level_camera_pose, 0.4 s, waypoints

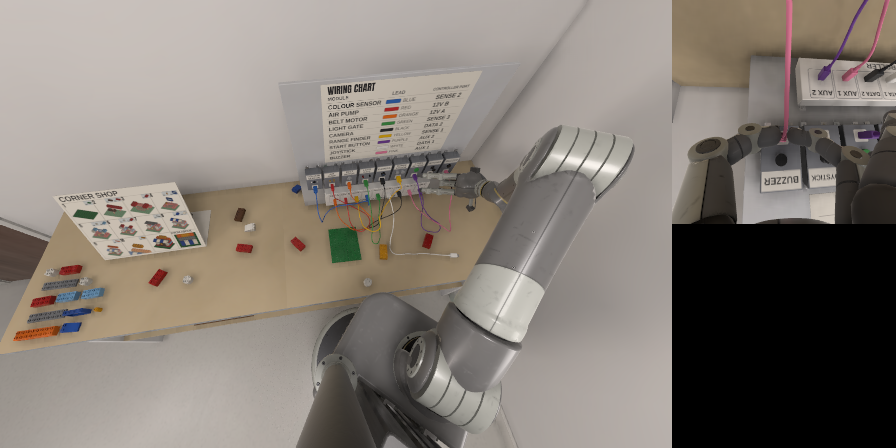R 472 744 617, -23 61 75, -97 -7 -24, 6, tips 0 -16 157, 30 125 157, 0 14 160, -30 124 157. Base. Head 33 62. Camera 923, 0 88 47, 100 0 0
R618686404477561575403493476006t500500500i500500500m500500500r500500500 B500500500 E500500

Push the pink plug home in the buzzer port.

R617686408477561575403493476007t500499501i500500499m500500501 E499500
